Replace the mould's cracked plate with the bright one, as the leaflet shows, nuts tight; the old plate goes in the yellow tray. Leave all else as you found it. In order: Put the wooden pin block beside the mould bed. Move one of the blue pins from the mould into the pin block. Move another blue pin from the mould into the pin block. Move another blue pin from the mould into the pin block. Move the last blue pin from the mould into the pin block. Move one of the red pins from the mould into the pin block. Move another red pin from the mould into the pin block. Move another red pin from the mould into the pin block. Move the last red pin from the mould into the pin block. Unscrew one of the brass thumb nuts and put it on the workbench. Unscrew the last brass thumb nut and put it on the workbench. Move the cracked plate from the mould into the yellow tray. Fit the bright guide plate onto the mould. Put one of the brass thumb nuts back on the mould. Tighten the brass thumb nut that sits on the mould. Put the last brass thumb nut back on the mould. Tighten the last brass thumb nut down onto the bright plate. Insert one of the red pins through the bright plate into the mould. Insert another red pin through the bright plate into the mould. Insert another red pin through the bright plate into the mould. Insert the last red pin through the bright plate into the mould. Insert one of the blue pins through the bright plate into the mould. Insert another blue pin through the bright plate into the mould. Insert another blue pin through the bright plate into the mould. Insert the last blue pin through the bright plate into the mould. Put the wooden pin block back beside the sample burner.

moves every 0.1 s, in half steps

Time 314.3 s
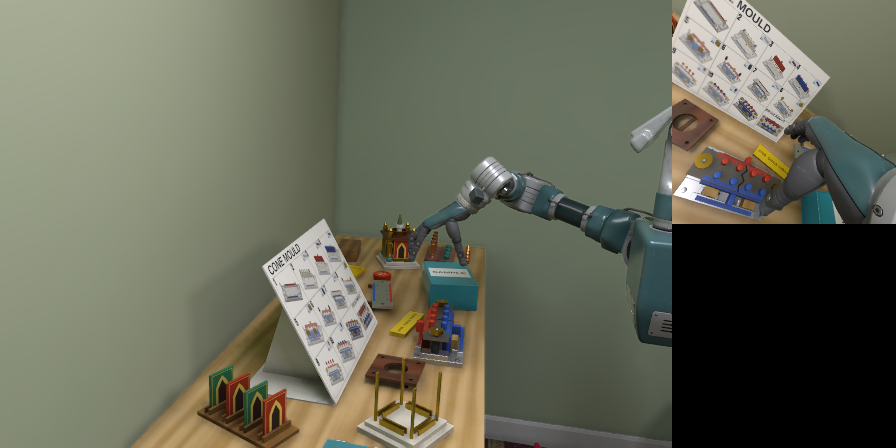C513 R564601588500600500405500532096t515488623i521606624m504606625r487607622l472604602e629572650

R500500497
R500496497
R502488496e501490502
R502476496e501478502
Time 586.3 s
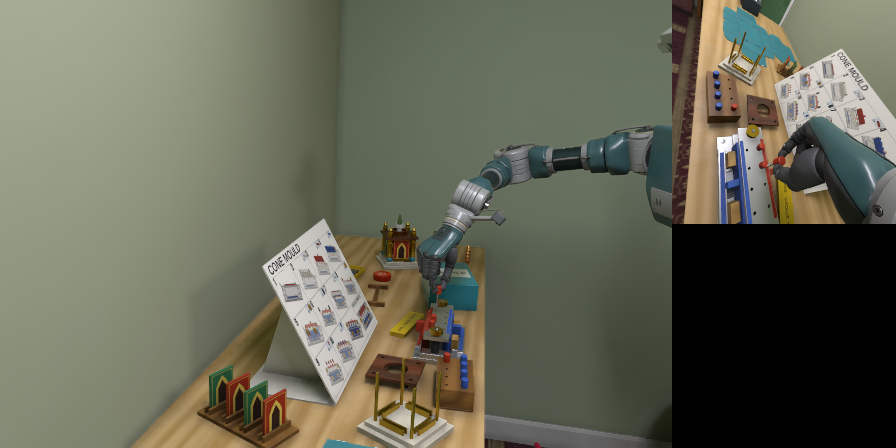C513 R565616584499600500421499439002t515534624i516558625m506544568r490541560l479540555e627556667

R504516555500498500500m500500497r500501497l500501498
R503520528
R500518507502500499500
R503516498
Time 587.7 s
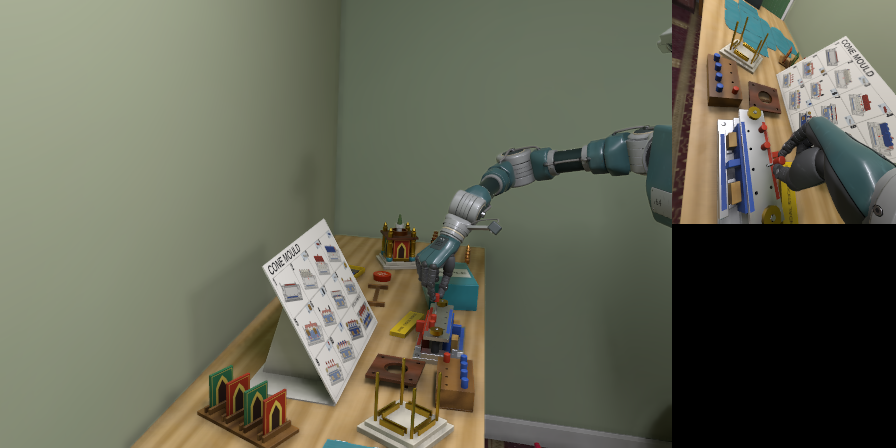C513 R565624589500600500421500439003t515534624i516558626m506545565r490542558l478541552e631559671

hold
hold
hold
R502500499
R499504498
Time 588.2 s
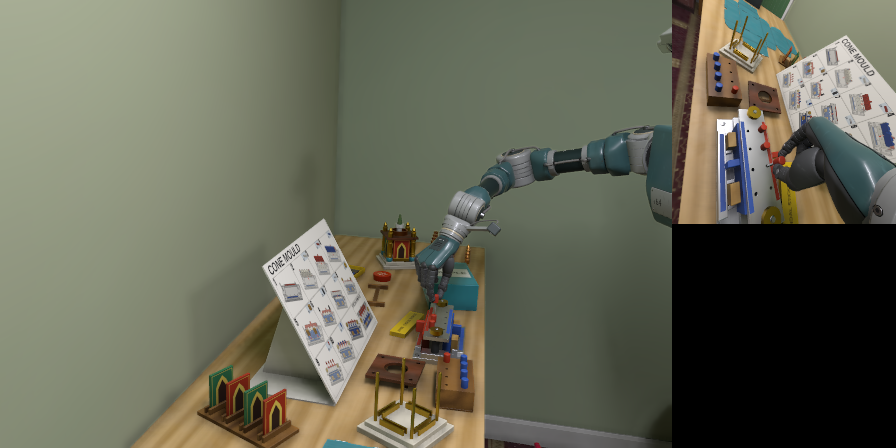C513 R565624589500600500421500439003t515534624i516558626m506545565r490542558l478541552e631559671

R499510498
R500512497
R503512498
R503510498
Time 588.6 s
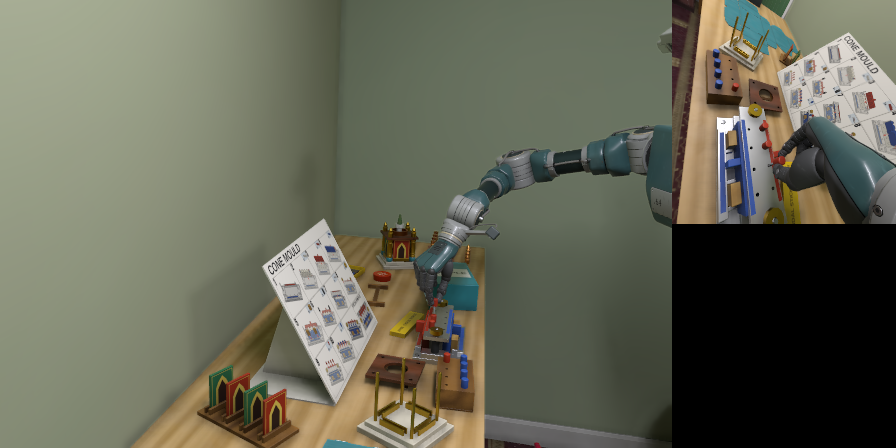C513 R565627589500600500421500439003t515534624i516558626m506545565r490542558l478541552e631560671

R503510498
R503510498
R503510498
R503510498
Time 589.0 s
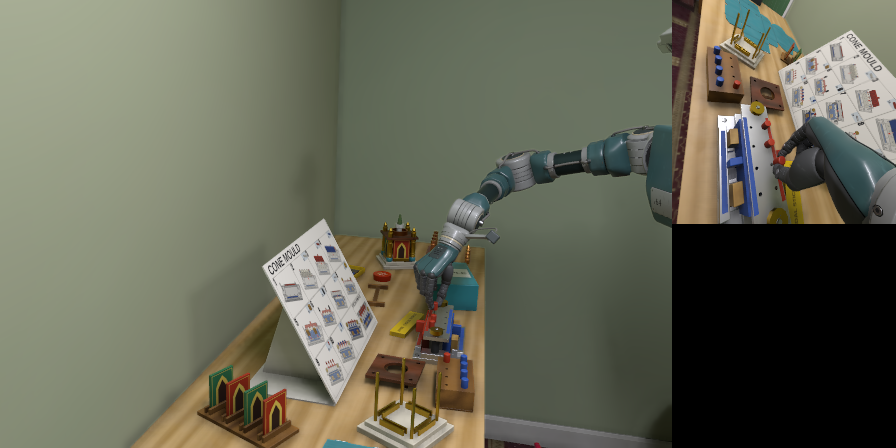C513 R565629589500600500421500439003t515534624i516558626m506545565r490542558l478541552e631561670

R503512498
R503512498
R502512499
R502510499t501506498i501494498
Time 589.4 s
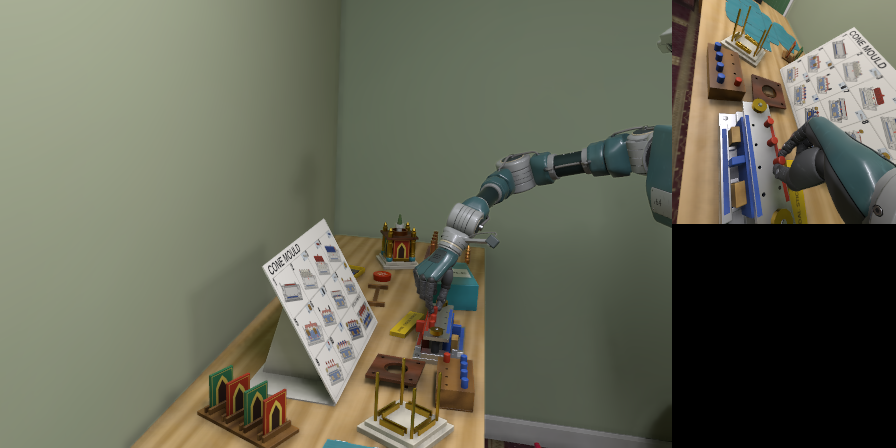C513 R565632589500600500421500439003t515534624i516558626m506545565r490542558l478541552e631563670

R503508500t500502499i500498499
R502504499t500499500i500501500
R502502499t500499500
Rt500498500i500502500
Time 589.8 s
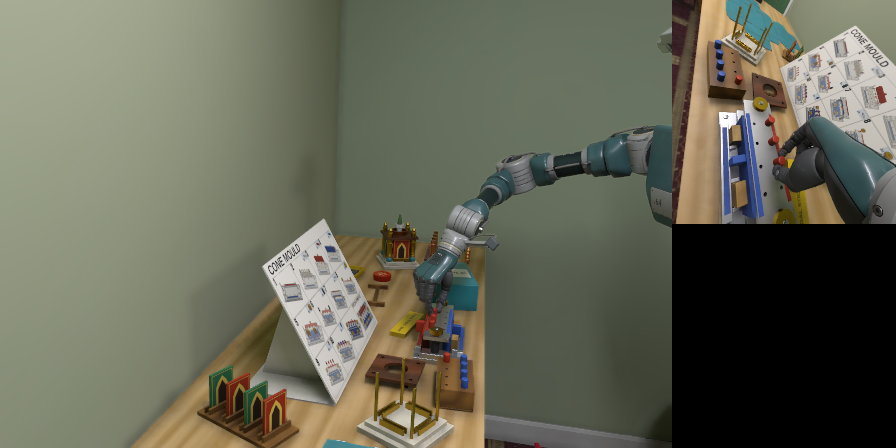C513 R565633589500600500421500439005t515532624i516560626m506545565r490542558l478541552e631563670

Rt500498500i499502500
Rt500496500i499506500m500500501r500500501l500500501
Rm500501503r500500502l500499504
Ri500503500m500499506l500499503
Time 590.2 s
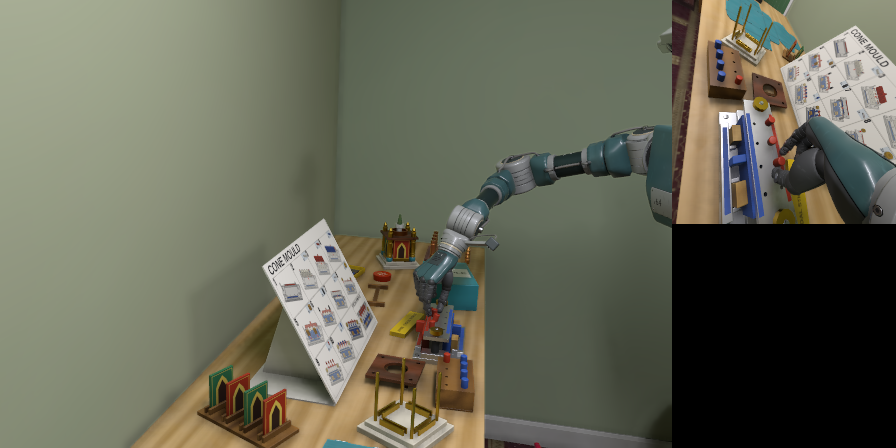C513 R565633589500600500421500439012t514528624i515565626m506545567r490542559l478540555e631563670

R503496498m500499506r500497504l500500503
R503484498m500500503r500498504l500500503
R502470496m500500502l501500502
R501464474500504500500m500500502r500500502l501500502
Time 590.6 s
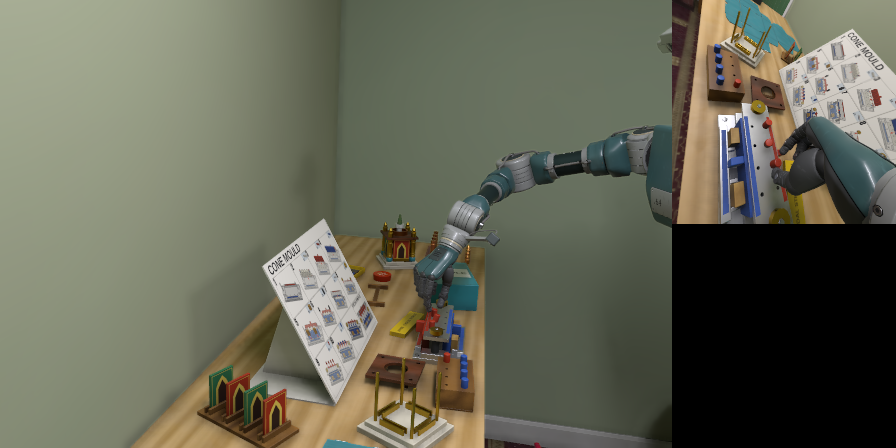C513 R565629589500600500421500439012t515528624i515566626m506544572r490540563l478540558e631562670

R503464445500510500500m500499503r500500502
R503476415500516500500m500500502r500500502
R502490400501518502500m500500501l500499501
R501498393501520502500
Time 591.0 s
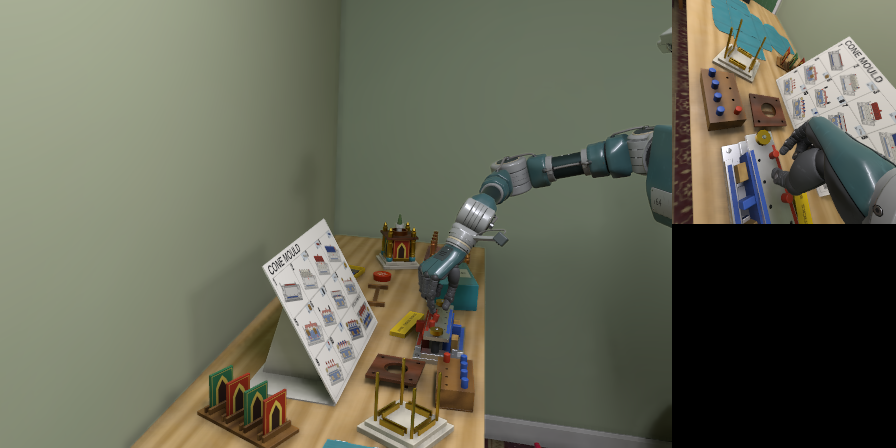C513 R565626572500600500415500448012t515528624i515565626m506544574r490540566l478539559e625563660

R501498393500522500500
R504498394500522500500
R503500395501520502500
R504512406501518502500
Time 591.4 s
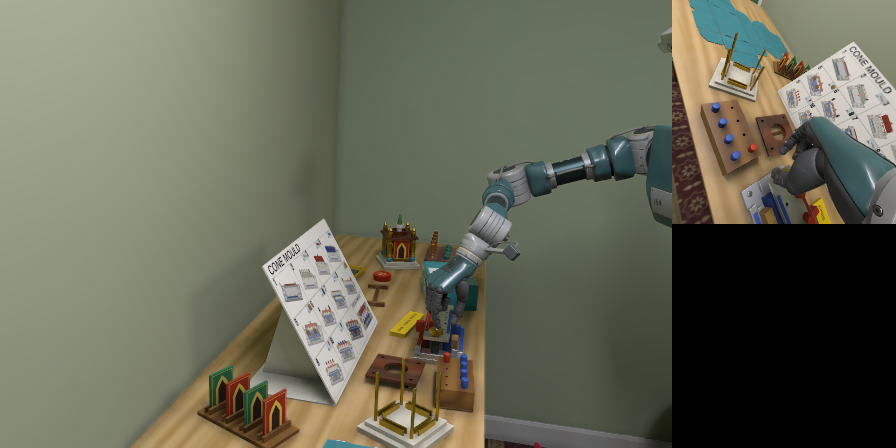C513 R565625550500600500408500462012t515528624i515565626m506544574r490540566l478539559e618567640

R503528422500514500500
R503536455498508501500
R501532482
R502520499
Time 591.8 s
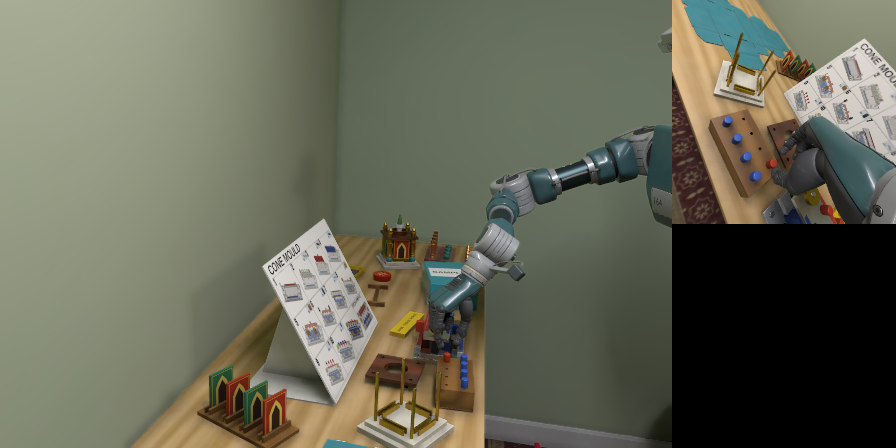C513 R565632542500600500406500467012t515528624i515565626m506544574r490540566l478539559e617571629

R502506499
hold
R503500498
hold
hold
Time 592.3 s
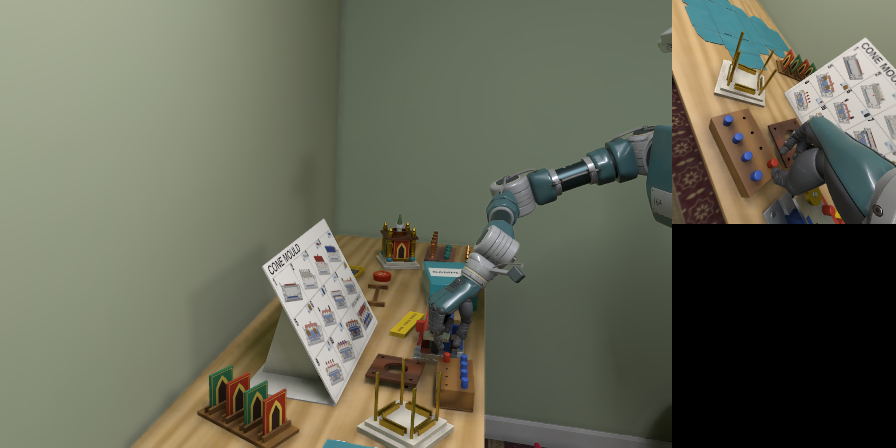C513 R565633542500600500406500466012t515528624i515565626m506544574r490540566l478539559e617571629

hold
hold
R502500499
hold
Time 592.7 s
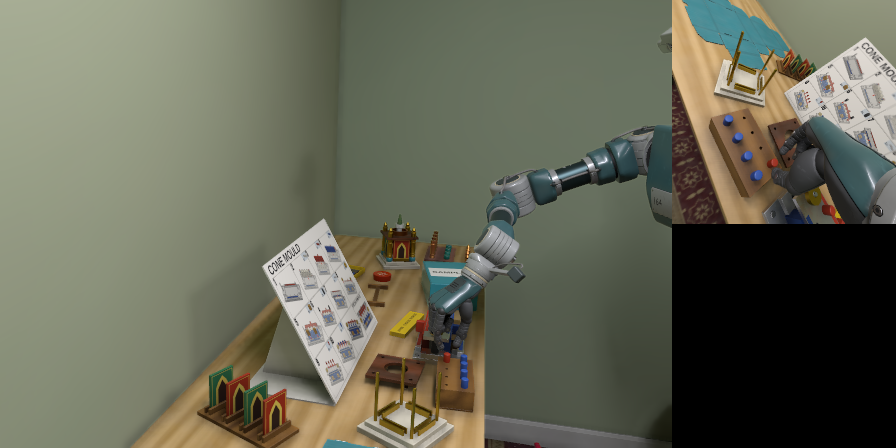C513 R565633542500600500406500466012t515528624i515565626m506544574r490540566l478539559e617571629

hold
hold
R502510499
R500520500
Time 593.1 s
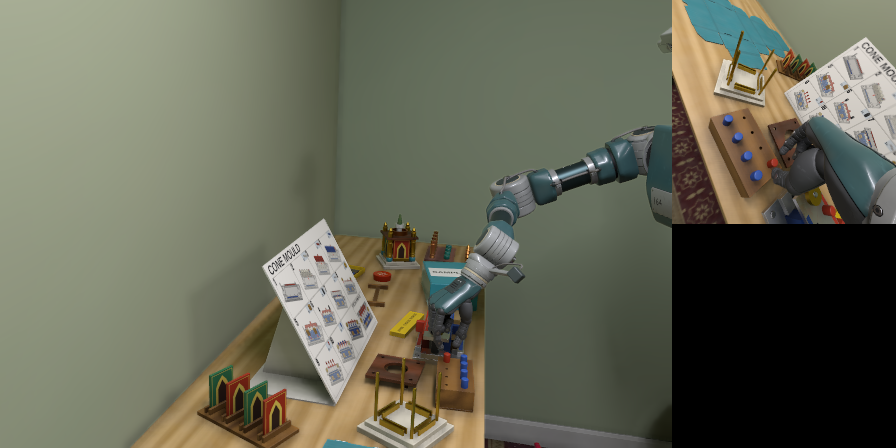C513 R565633542500600500406500466012t515528624i515565626m506544574r490540566l478539559e617572628

R502528499
R502526499t500503500i500496500
R503520498t500505500i500494500
R502510499i500494500
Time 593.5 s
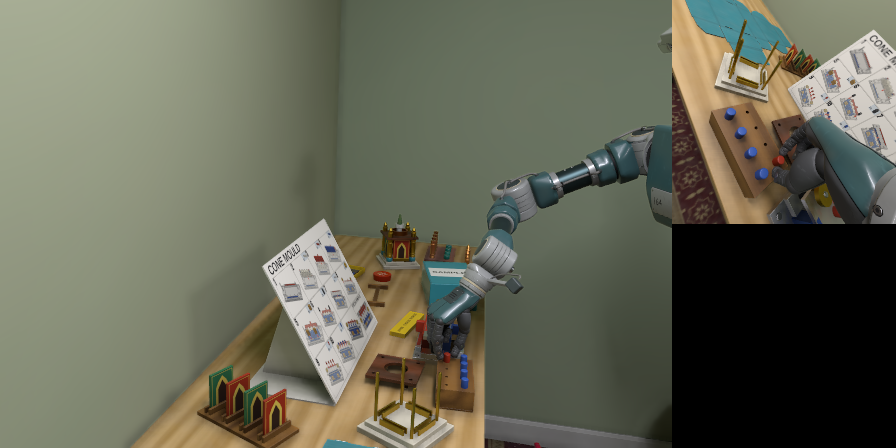C513 R565639542500600500406500466007t515530624i515562626m506544574r490540566l478539559e618574628

Rt500504500
Rt501502500i501496499
Rt501506498i501492497m500500498r500501498l501500498
Rt501506498m500500497r500500497
